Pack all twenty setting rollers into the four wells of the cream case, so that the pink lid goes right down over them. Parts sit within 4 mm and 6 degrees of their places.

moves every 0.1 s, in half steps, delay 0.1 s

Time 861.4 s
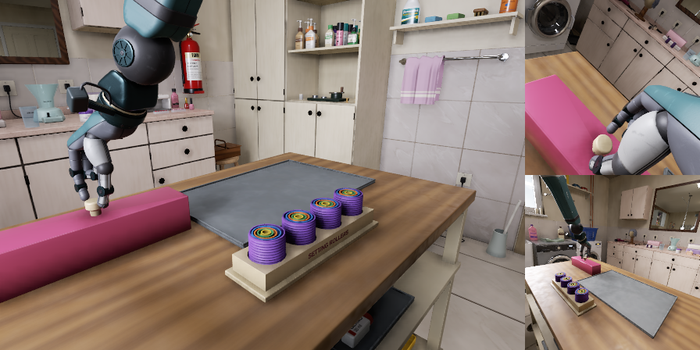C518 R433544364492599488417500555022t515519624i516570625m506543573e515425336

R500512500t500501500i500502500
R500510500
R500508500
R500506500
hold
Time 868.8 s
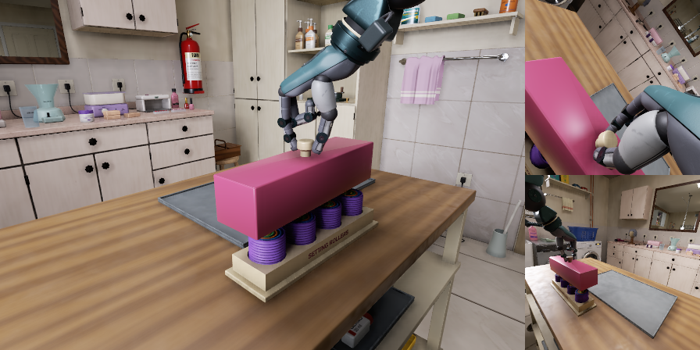C518 R517525364504599510416498554011t516529624i515565625m507545563e546384342

R511536501500502500500
R504538500
R502536501
R502530501
R500520500
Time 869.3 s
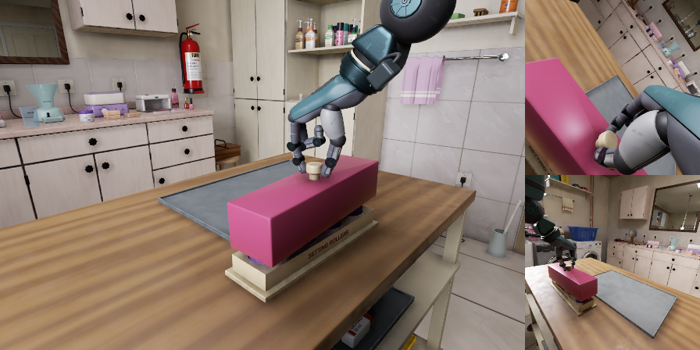C518 R520534364504599510417498556011t514529624i515565625m507545563e541393348

R500512500
hold
Rt501508498
hold
hold
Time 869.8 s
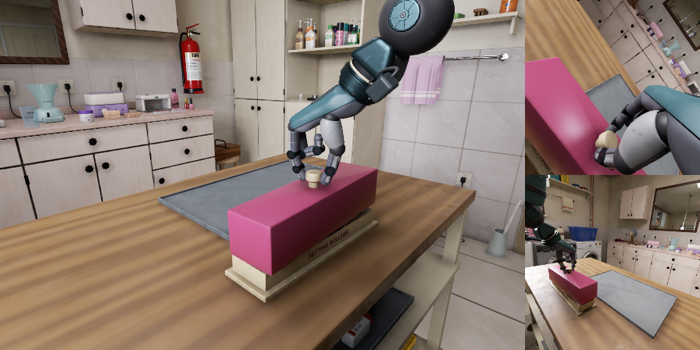C518 R520537364504599510417498556011t514529624i515565625m507545563e539397349

R500500500500502500500
R499500502497504501500
R501502503497504501500
R501502503497504501500
R501504503497504501500
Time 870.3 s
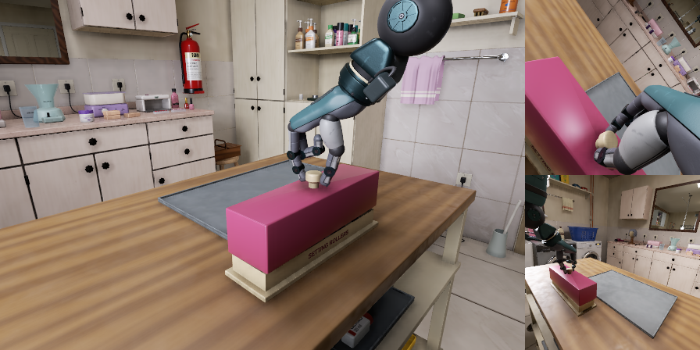C518 R520537364504600509418498558011t514529624i515565625m507545563e539397350

R499508502497504501500
R500510500
R500510500t502508498
R500506500
R500502500
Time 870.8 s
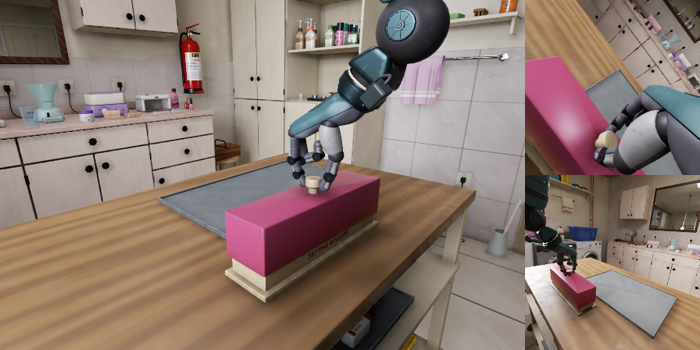C518 R520540365503600507419498559011t515529624i515565625m507545563e538399351

hold
hold
R500506500
R501514498
R501520498502498501500
R501522498503498499500
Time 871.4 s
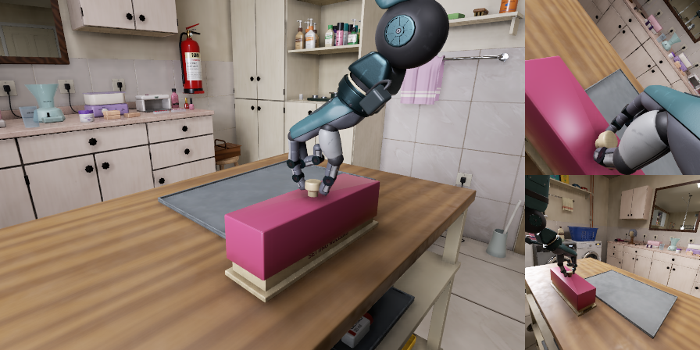C518 R520541364503600507419498559011t515529624i515565625m507545563e537401352

R500518500
R500512500
R500506500500500500500
hold
hold
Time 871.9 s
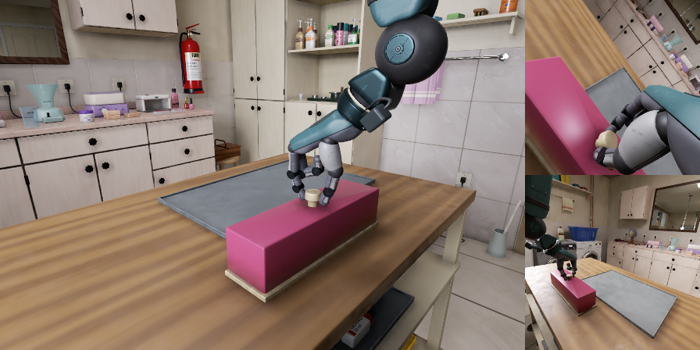C518 R520545364503600508419498558011t515528624i515565625m507545563e536405353

hold
Rt501507498i501494498
Rt500502500i500498500
Rt500499500i500501500
R500500500t500497500i500503500
Rt500495500i500505500
Rt500493500i500507500m500499505
Rt500495500m500498507
Rm500498508
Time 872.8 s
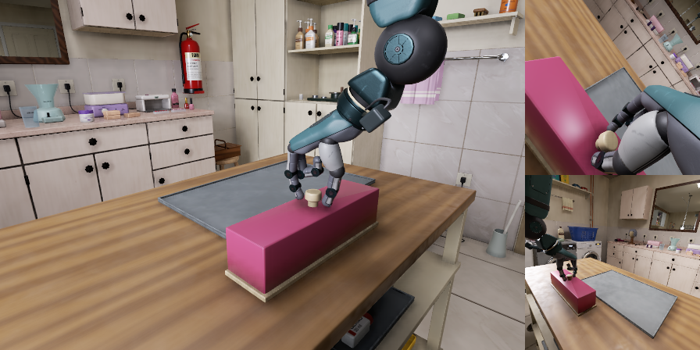C518 R520545364503600508419498558021t515521624i515572625m507543567e536405353

Rm500500506
Rm500501504
Rt500495500i500505500m500501503
R502490501t500484500i500516500
R502478501
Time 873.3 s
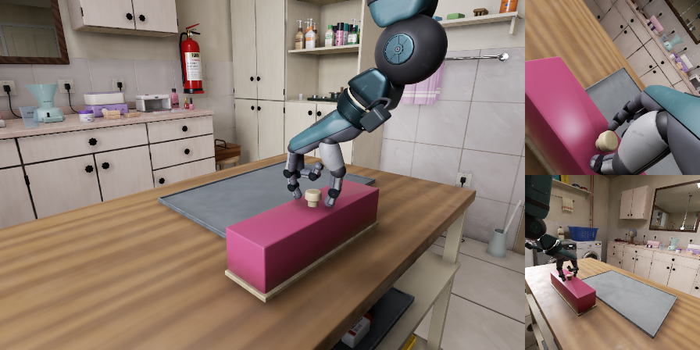C518 R520544364503600508419498558031t515515625i515580626m507543574e536405353

R500462500
R498450499
R497442501500502500500
R496440505497504501500t500499500
R495440506495506502500
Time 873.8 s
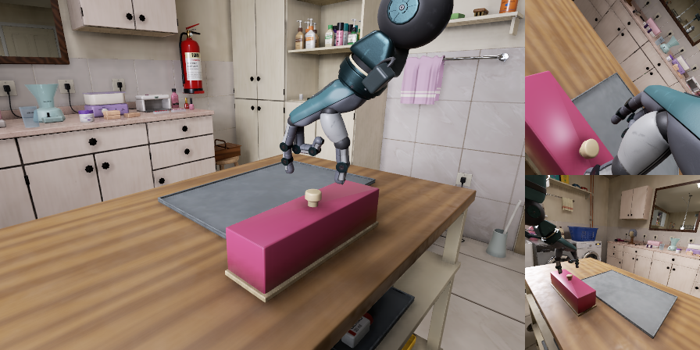C518 R519532365503600508419498559047t515504624i515589625m507544574e543391347

R491440509494510504500
R490440513492512503500
R487442514492512503500
R488454512494510504500
R492470507496508503500
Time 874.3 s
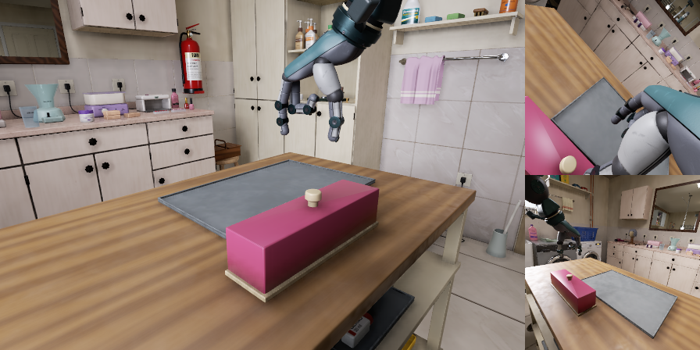C518 R516517367500600501425499566047t515504624i515589625m507544574e553378338

R496484505497504501500
R499494502
hold
hold
hold
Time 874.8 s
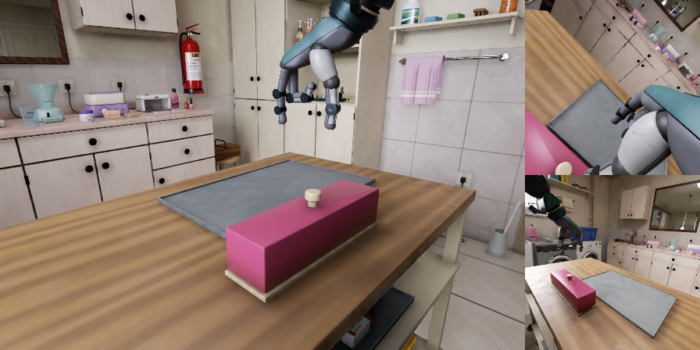C518 R516515368500600500426500568047t515504624i515589625m507544574e554377337

hold
hold
hold
hold
hold
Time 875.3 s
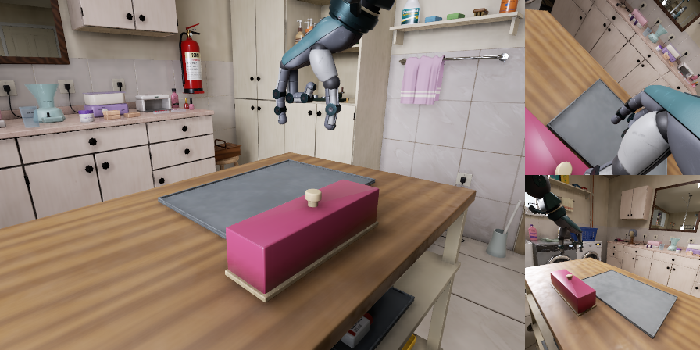C518 R516515368500600500426500568047t515504624i515589625m507544574e554377337

done
